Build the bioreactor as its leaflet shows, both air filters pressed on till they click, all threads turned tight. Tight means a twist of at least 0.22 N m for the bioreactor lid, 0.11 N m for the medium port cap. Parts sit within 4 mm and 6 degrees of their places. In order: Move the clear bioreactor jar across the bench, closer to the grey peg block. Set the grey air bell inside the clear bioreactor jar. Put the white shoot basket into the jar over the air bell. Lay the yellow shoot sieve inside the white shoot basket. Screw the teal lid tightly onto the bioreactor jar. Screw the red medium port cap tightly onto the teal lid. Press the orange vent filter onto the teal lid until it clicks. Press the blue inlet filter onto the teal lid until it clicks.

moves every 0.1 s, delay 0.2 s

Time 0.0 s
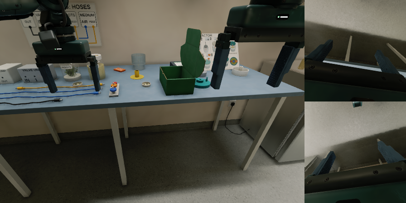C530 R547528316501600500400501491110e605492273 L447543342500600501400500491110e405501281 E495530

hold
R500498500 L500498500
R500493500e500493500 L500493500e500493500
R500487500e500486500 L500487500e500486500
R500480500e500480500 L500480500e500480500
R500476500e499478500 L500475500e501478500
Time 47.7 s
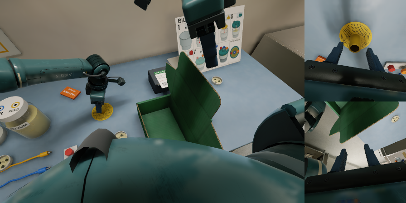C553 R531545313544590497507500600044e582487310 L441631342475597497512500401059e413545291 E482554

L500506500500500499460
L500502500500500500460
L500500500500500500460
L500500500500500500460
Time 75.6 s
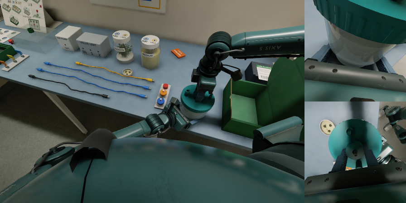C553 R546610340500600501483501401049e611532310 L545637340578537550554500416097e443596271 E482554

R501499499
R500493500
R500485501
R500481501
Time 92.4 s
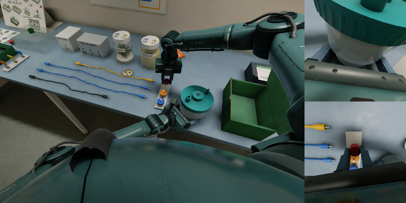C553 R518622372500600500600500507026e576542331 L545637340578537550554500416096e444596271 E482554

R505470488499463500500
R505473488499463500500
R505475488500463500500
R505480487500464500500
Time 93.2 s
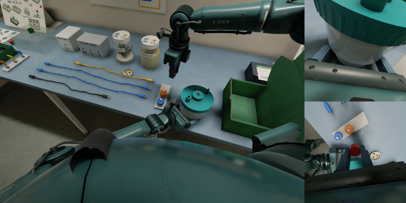C553 R523602361500600500543500590026e589532326 L545637340578537550554500416096e443596271 E482554

R512498472500463500500
R514500468499463500500
R515500466499464500500
R515501466499470500500
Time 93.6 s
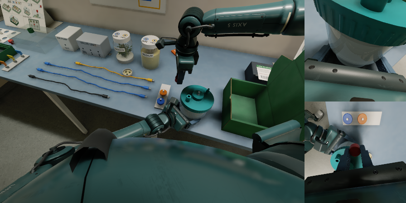C553 R529600349500600501490499600026e597531321 L545637340578537550554500416096e443596271 E482554

R513501469499477500500
R508500481500487500500
R503500492
R500500499
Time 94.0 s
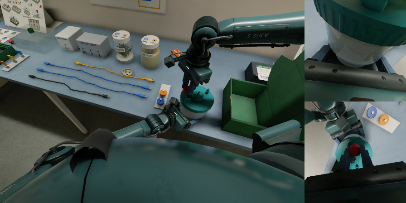C553 R534600338500600501457499590026e605532316 L545637340578537550554500416096e443596271 E482554

hold
hold
hold
R501503501495493505500
R501505501490486510500
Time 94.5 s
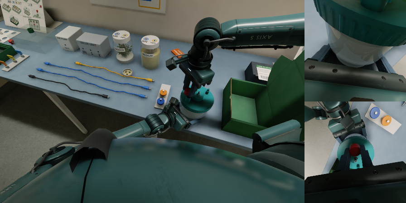C553 R534600337500600501457499590026e605532315 L545637340578537550554500416096e443596271 E482554

R502505502488482514500
R501504501489482515500
R501504501490483516500
R501505501492484515500
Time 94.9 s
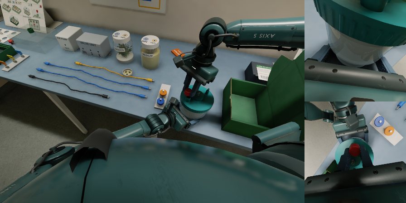C553 R535602338485597483437503578026e609535312 L545637340578537550554500416096e443596271 E482554

R501503501496490509500
hold
R500500500500499500500
hold
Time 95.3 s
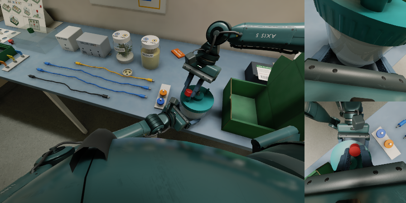C553 R535604338475593473426500567026e610537311 L545637340578537550554500416096e443596271 E482554

hold
R508500490
R515500481
R515504481
R510509487499500500500
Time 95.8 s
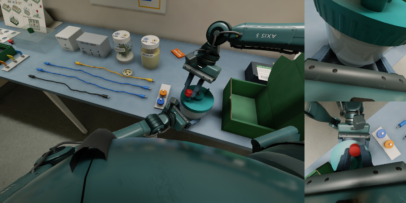C553 R537604335475593473426500567026e613537308 L545637340578537550554500416096e444596271 E482554

R505511494
R503513496e499500502
R502516497e497500504
R502519496
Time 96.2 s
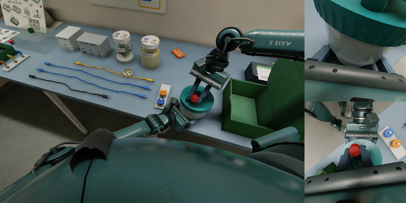C553 R540605332473593474426497567026e616537305 L545637341578537550554500416096e444596271 E482554

R503519496
hold
hold
R503512496
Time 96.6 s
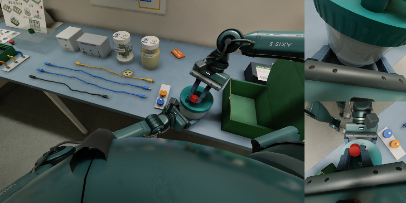C553 R540605333471593475426495567026e616537305 L545637341578537550554500416096e444596272 E482554

R502506497
R501502498
R499500499
R496500502
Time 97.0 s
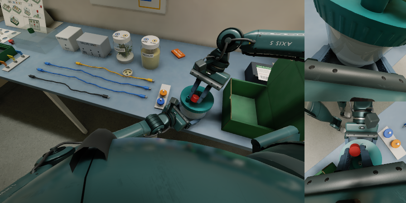C553 R540604332474593474426498567026e616537305 L545637340578537550554500416096e444596271 E482554

R494500504
R493501506
R492502506
R493504507
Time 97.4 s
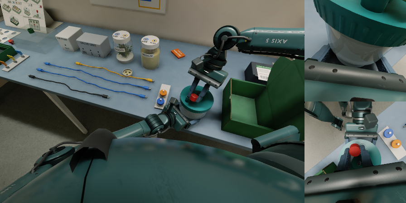C553 R539604333475593472426501567026e613537307 L545637341578537550554499416096e443595272 E482554

R494507507
R496511506
R497515506
R499518506
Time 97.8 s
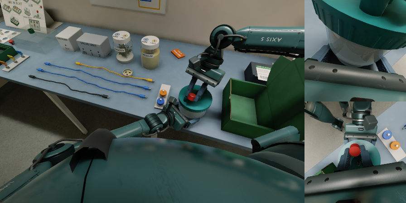C553 R537604334475592471425501566026e612537310 L545637341579537549554496416096e443594273 E482554

R500521506
R500522506
hold
hold
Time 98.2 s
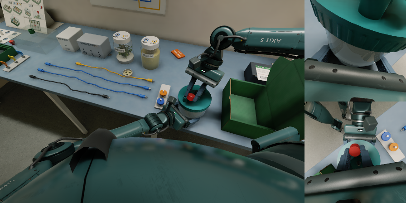C553 R537605334473592471425498566026e612538310 L545637342579537549554496416096e443594275 E482554

R501512506
R501504506
R499503507
R497503507
R496503506
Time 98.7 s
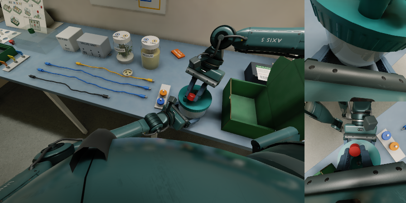C553 R537604334475592471425501567026e612537309 L545636341579537549554496416096e442595273 E482554

R496503505
R496503504
R497503503
R498503503
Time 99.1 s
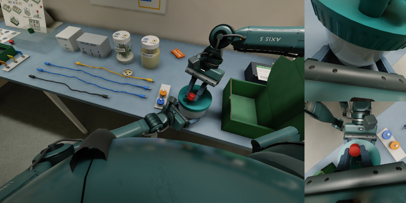C553 R537604334476593471425501567026e612537309 L545637341579537549554496416096e442595273 E482554

hold
R499503504
R499503505
hold
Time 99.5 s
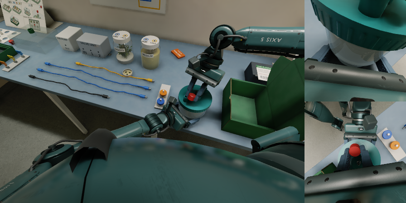C553 R537604334476593471426501567026e612537309 L545637341579537550554497416096e443595272 E482554

R498503506
hold
R497503507
R497505506
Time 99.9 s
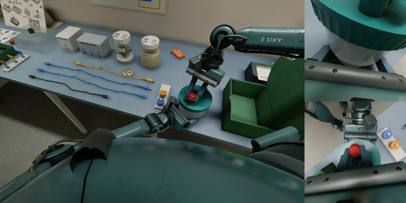C553 R538604334475593471425501567026e612537309 L545637341578537549554497416096e443595273 E482554

R497506505
R497507504
hold
hold
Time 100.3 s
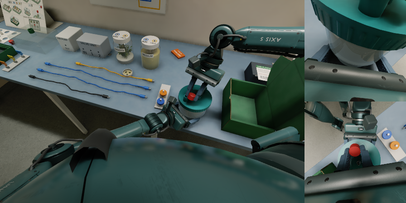C553 R537604334475592471425501567026e612537309 L545637341579537549554497416096e443595273 E482554

R498505505
R498503505
R497503506
R496503507
R495503506
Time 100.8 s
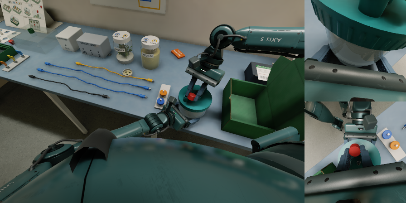C553 R537604334476593471425501567026e612537309 L545637341579537550554497416096e442595273 E482554

R495503505
R496503503
R497503502
R498503502
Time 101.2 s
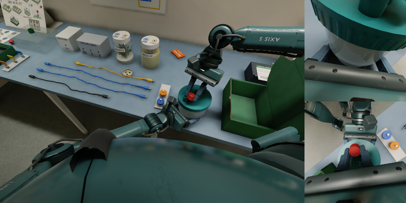C553 R537604334476593471425501567026e612537310 L544637341579536549554496416096e442595273 E482554

R499503502
R500503503
R501503504
R500502506
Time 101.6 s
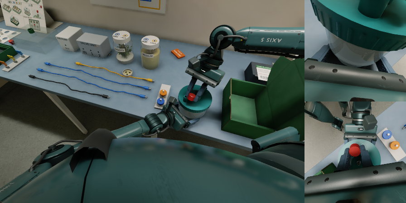C553 R537604333475593472426501567026e613537309 L545637341578537550554498416096e443595272 E482554

R499502507
R497503507
R496503507e497497504
R496505505
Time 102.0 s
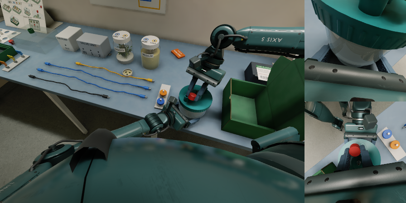C553 R538604334475592471425501567026e612538309 L545637341578537550554497416096e443595273 E482554

R497507504
R497507503
hold
hold
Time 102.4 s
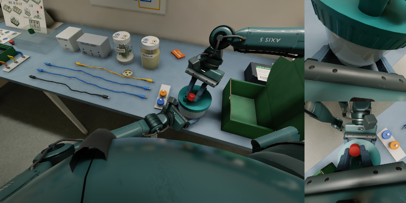C553 R537605334475592471425501567026e612537309 L544637341579537550554497416096e443595273 E482554

hold
R498498504
R498489504
R497481504
R498481500501501499500
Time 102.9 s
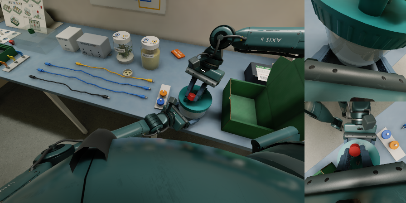C553 R537603334475593472426500567026e612537309 L545638341578538550554500416096e444596271 E482554

R498488500507505492500
R498496501513510484500
R498499501517512480500
R498499501517512482500e485488514
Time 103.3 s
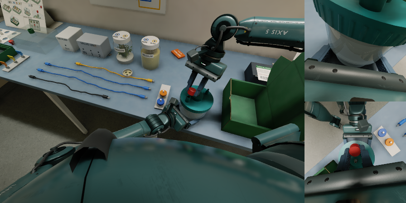C553 R536598335484597483431501573026e611534310 L545638341578538550554500416096e444596271 E482554

R498499501511508489500
hold
hold
R501500500
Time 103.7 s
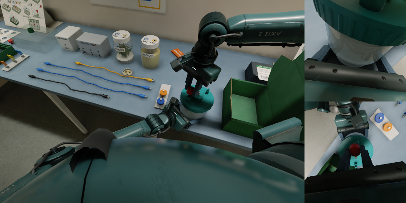C553 R535596335500600501440499580026e607530314 L545637340578538550554500416096e444596271 E482554

R500501501
R501505502
R502510504
R502514503
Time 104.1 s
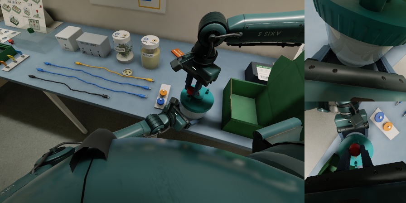C553 R536597336500600500440500580026e607531314 L545637340578538550554500416096e444596271 E482554

R501515501
R500513500
R500510500
R499509500
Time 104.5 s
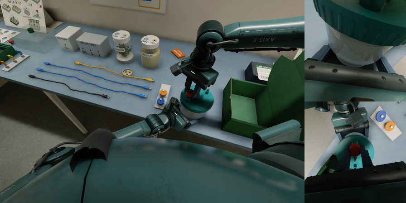C553 R536603336500600500440500580026e607533314 L545637340578538550554500416096e443596271 E482554

R500508500
R500505500
hold
hold
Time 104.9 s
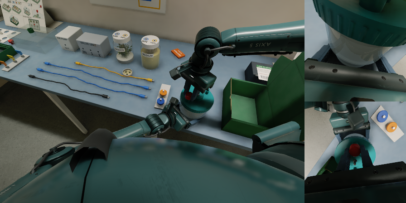C553 R536605336500600500440500580026e606534315 L545637341578538550554500416096e444596271 E482554

R500502500500524500500
R501502500500547500500
R501502500500559499500
R500502501500560499500e499501501
R500502501500560499500
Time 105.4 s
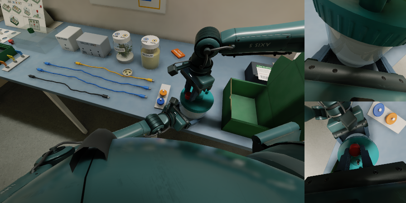C553 R536605336500600500478500598026e606535315 L545637341578538550554500416096e443596271 E482554

R501502501501560499500e499499501
R501502501501561499500
R501502502500560500500
R501502502500561499500
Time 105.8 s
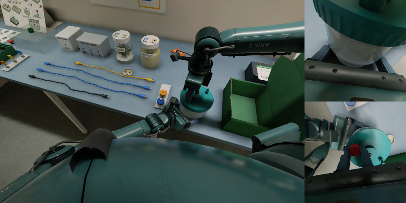C553 R536606336500600500558500581026e606535315 L545638341578538550554499416096e444595272 E482554

R501502503500561499500e500500500
R501503502500560499500
R502503503500560499500
R502503502500560499500
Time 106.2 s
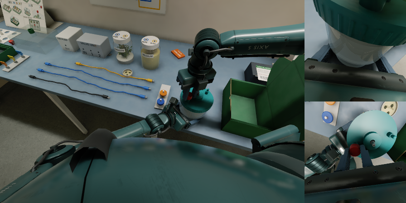C553 R536606336500600500600500510026e606535315 L545637341578538550554499416096e444595272 E482554

R502503502500561499500e501500499
R503503502500561499500
R503503502500560499500
R503503502500560499500e501502498
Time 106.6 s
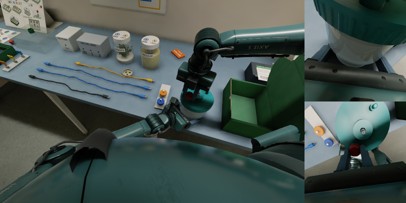C553 R535606336500600500573500431026e606536315 L545637341578538550554500416096e444596271 E482554

R503503502499556500500
R503503501499537500500
R503503501500516500500
hold
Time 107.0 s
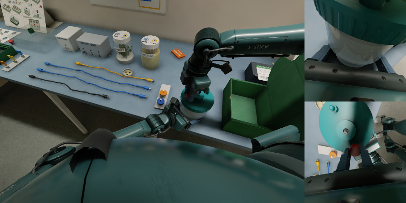C553 R535606336499600500502500400026e607536315 L546637341578538550554501416096e444596271 E482554

hold
R503503501500500499512
hold
hold
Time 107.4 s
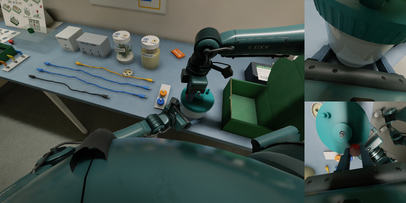C553 R535606336499600500496500400026e607537315 L546637341578537550554501416096e444596271 E482554

hold
hold
hold
R500499500500497500500
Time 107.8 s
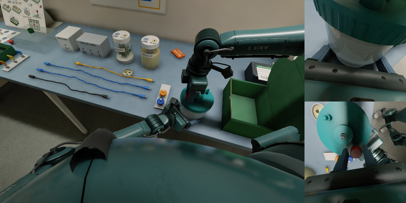C553 R536607336500600500496500400038e606537314 L545637340578537550554500416096e443596271 E482554

R500499500500477500500e499496499
R500500500500455500500
R499500500500443500500
R500500500500442500500
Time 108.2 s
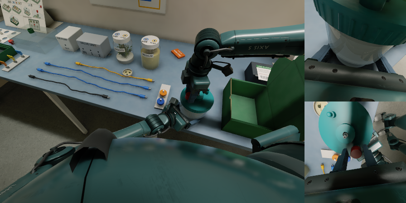C553 R536607336500600500528500404038e606536315 L545637340578537550554500416096e444596271 E482554

R500500500500441500500e499497500
R500500500500441500500
R500499500500441501500
R500500500500441501500
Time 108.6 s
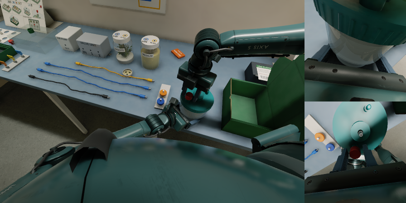C553 R536606336500600500590500456038e606535315 L545637340578537550554500416096e443596271 E482554

R500500500500441500500e498497501
R500501500500441500500
R500500500500442500500
R501500500500441500500
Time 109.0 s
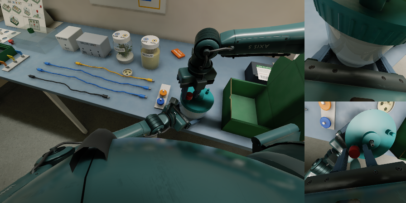C553 R536606336500600500593500537038e606535315 L545637340578537550554500416096e444596271 E482554

R500500500500441500500e500498500
R500500500500441500500
R499500500500441500500
R500500500500442500500e500499500
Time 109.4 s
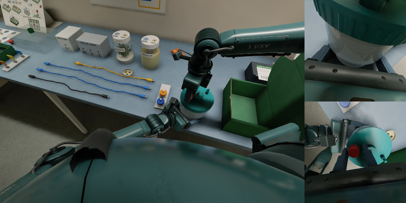C553 R536606336501600500533500594038e606534315 L545637340578537550554500416096e443596271 E482554

R500500500500441500500
R500500500500441501500
R500500500500442501500e500498499
R500500500500441500500
